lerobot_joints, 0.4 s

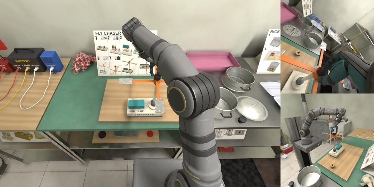R joints -15 30 14 66 -32 112 135, 463 86 282, 0 0 -100, -36 -93 0, 24, tips 12 13 105, 13 64 105, 5 36 59. Torso joints 551. Base. Head 1 50. Camera 16 160 698, 64 1 -77, 1 -100 0
{"j1.pos": -14.6, "j2.pos": 29.5, "j3.pos": 13.9, "j4.pos": 66.3, "j5.pos": -32.3, "j6.pos": 112.3, "j7.pos": 134.8, "grip.pos": 30, "thumb_x.pos": 11.9, "thumb_y.pos": 13.4, "thumb_z.pos": 104.6, "index_x.pos": 12.6, "index_y.pos": 63.6, "index_z.pos": 105.2, "middle_x.pos": 5.2, "middle_y.pos": 36.3, "middle_z.pos": 59.4, "t1.pos": 551.1, "forward.pos": 0.0, "left.pos": 0.0, "turn_left.pos": 0.0, "pan.pos": 0.6, "tilt.pos": 50.4}

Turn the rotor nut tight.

{"j1.pos": -15.0, "j2.pos": 28.9, "j3.pos": 13.9, "j4.pos": 63.9, "j5.pos": -33.3, "j6.pos": 114.2, "j7.pos": 132.6, "grip.pos": 40, "thumb_x.pos": 12.9, "thumb_y.pos": 8.4, "thumb_z.pos": 104.6, "index_x.pos": 12.6, "index_y.pos": 70.6, "index_z.pos": 105.3, "middle_x.pos": 5.2, "middle_y.pos": 36.3, "middle_z.pos": 62.1, "t1.pos": 551.1, "forward.pos": 0.0, "left.pos": 0.0, "turn_left.pos": 0.0, "pan.pos": 0.5, "tilt.pos": 50.4}
